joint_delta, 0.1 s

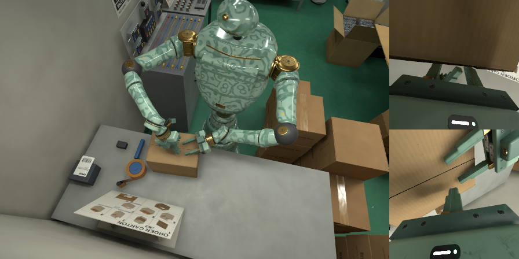R joints 92 39 -102 93 120 -59 52, 508 -98 231, 11 49 -86, -24 85 46, 0. L joints 87 20 -124 106 -18 -44 130, 466 -73 203, 56 -76 -32, 81 59 0, 50. Torso joints 449. Base. Camera 821 148 1148, -44 -21 -87, -40 92 -2

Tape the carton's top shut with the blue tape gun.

R508541513492547461449535 L502494495496510503496500
